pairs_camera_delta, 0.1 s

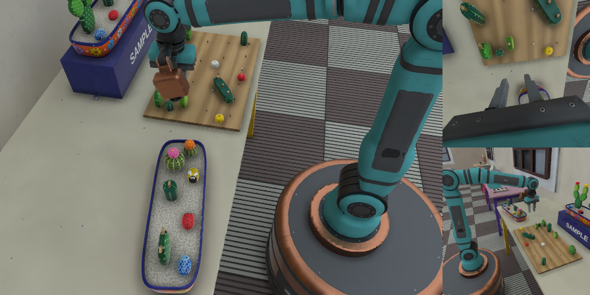R -121 -167 990, 0 63 78, 99 9 -7, 34. Camera 1583, 0 -62 -78

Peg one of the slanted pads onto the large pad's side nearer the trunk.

position x=-1 y=-51 z=+45 rotation rx=+0.5 ry=+0.7 rz=+0.8
